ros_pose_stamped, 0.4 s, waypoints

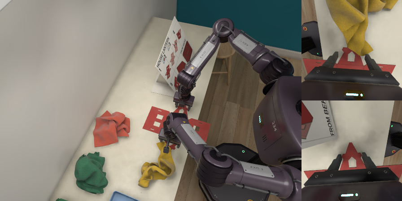R 440 -252 12, 0 0 -100, -96 27 0, 65. L 508 -16 33, 0 0 -100, 96 -28 0, 85. Base. Camera 505 362 1130, 10 -50 -86, -99 -9 -7
right_pose: {position: {x: 0.4399, y: -0.2517, z: 0.0120}, orientation: {x: -0.603, y: 0.798, z: 0.001, w: 0.001}}
right_gripper: {position: 0.0646}
left_pose: {position: {x: 0.5077, y: -0.0160, z: 0.0330}, orientation: {x: 0.799, y: 0.602, z: 0.001, w: 0.002}}
left_gripper: {position: 0.0851}
base: {forward: 0.0000, left: 0.0000, turn_left: 0.000}

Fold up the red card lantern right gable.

right_pose: {position: {x: 0.4372, y: -0.2559, z: 0.0091}, orientation: {x: -0.603, y: 0.798, z: 0.001, w: 0.000}}
right_gripper: {position: 0.0624}
left_pose: {position: {x: 0.5080, y: -0.0159, z: 0.0330}, orientation: {x: 0.799, y: 0.602, z: 0.000, w: 0.002}}
base: {forward: 0.0001, left: 0.0001, turn_left: 0.000}
